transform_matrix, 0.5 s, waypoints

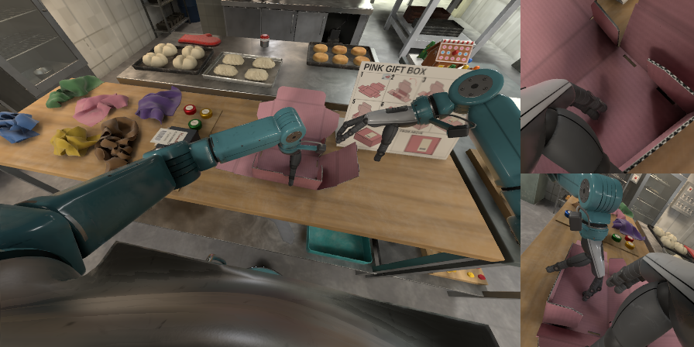R 500 -195 176, -20 20 -96, 34 93 12, 96, tips 15 -10 124, 21 103 125, 4 105 126. L 474 -32 38, -40 -10 -91, -91 8 40, 96, tips 15 13 123, 21 -106 124, 4 -104 123. Base. Camera 119 14 543, 55 11 -83, 19 -98 0
right matrix: -0.920 0.337 -0.198 0.500 0.300 0.934 0.195 -0.195 0.251 0.120 -0.961 0.176; gripper: 0.096; thumb: 0.015 -0.010 0.124; index: 0.021 0.103 0.125; middle: 0.004 0.105 0.126
left matrix: -0.033 -0.915 -0.402 0.474 -0.992 0.079 -0.098 -0.032 0.121 0.396 -0.910 0.038; gripper: 0.096; thumb: 0.015 0.013 0.123; index: 0.021 -0.106 0.124; middle: 0.004 -0.104 0.123
base: 0.000 0.000 0.000

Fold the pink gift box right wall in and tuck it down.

right matrix: -0.767 0.610 -0.199 0.521 0.516 0.771 0.373 -0.215 0.381 0.184 -0.906 0.172; thumb: 0.015 -0.012 0.123; index: 0.021 0.106 0.124; middle: 0.004 0.106 0.126
left matrix: -0.032 -0.893 -0.450 0.474 -0.992 0.085 -0.097 -0.030 0.125 0.443 -0.888 0.023; thumb: 0.015 0.009 0.124; index: 0.021 -0.106 0.123; middle: 0.005 -0.132 0.117
